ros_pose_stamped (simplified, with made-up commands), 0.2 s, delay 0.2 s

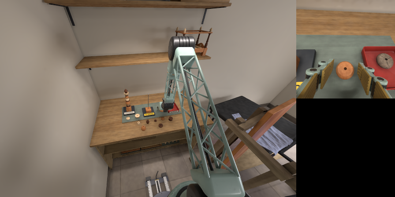R 886 -168 70, 63 -13 -77, -20 -98 0, 69. Base. Camera 63 191 934, 76 -17 -63, -22 -98 0
pose: {position: {x: 0.8857, y: -0.1683, z: 0.0699}, orientation: {x: 0.935, y: -0.093, z: 0.340, w: 0.033}}
gripper: {position: 0.0686}
base: {forward: 0.0000, left: 0.0000, turn_left: 0.000}

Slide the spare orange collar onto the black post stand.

pose: {position: {x: 0.8918, y: -0.1699, z: 0.0602}, orientation: {x: 0.936, y: -0.093, z: 0.339, w: 0.032}}
